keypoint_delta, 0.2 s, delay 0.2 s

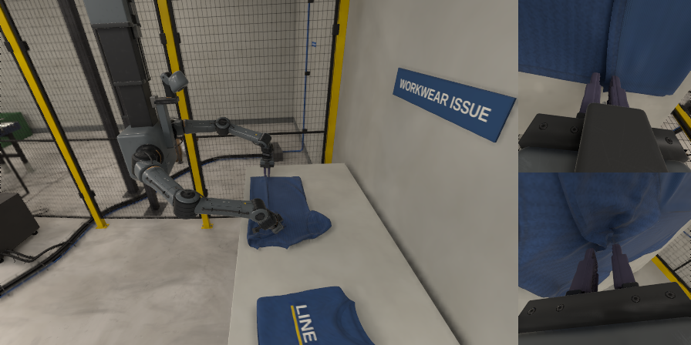R 61 859 967, 29 71 65, -53 -45 72, 24. L 15 884 1515, -4 100 0, -100 -4 1, 16. Base. Camera 1713, -2 49 87, 100 5 0

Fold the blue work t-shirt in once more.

R501500500 L501500499 B500500500
